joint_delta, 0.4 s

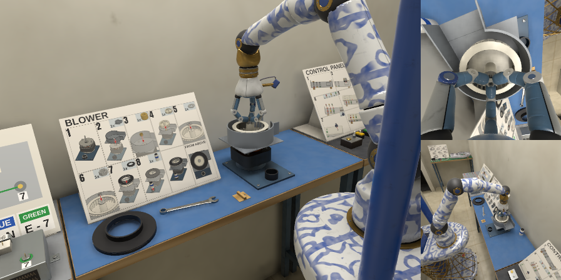R joints -7 27 6 88 -3 66 -129, 540 94 988, -1 0 -100, -79 61 1, 8, tips 0 -12 131, 10 6 131, -10 6 132. Torso joints 495. Base. Camera -359 518 1351, 88 -28 -39, -33 -94 -7

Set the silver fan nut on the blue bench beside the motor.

R500496501496500508500492t500507496i491495493m509495493 B500500500
